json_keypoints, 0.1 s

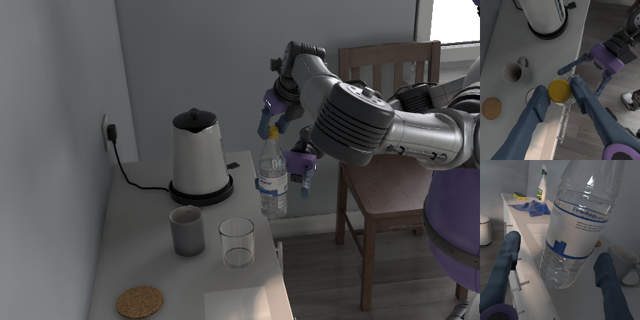R 439 271 140, -22 97 -9, 98 22 0, 100. L 438 299 301, 50 -17 -85, -31 -95 1, 30. Camera -274 1236 846, 58 -67 -46, -77 -63 -6
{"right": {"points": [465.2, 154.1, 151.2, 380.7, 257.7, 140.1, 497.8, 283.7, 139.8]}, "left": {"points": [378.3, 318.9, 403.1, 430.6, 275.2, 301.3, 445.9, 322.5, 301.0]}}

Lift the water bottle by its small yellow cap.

{"right": {"points": [460.7, 174.1, 151.3, 376.6, 277.9, 139.5, 493.8, 303.6, 139.6]}, "left": {"points": [371.5, 316.9, 401.9, 424.8, 276.7, 300.1, 438.0, 314.9, 300.0]}}
